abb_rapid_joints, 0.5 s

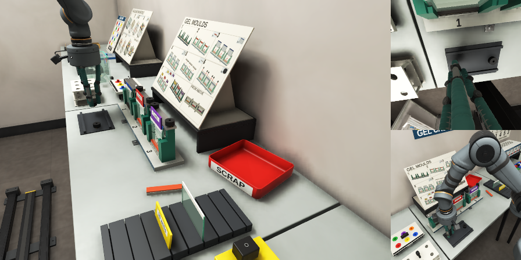R joints -11 -35 36 114 -9 34 1, 456 275 57, 0 0 -100, 59 -81 0, 23. Torso joints 751. Base. Camera 410 -656 399, 40 79 -47, 90 -44 2
MoveAbsJ [-10.5,-35.1,36.5,113.9,-9.1,34.3,1.0], vmax, fine, tool0;
g_MoveTo 23.4;
Set_torso [750.7];
Set_base [0.0,0.0,0.0];

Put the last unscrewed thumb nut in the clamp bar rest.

MoveAbsJ [-10.7,-35.5,41.3,116.2,-6.7,26.1,9.8], vmax, fine, tool0;
g_MoveTo 14.6;
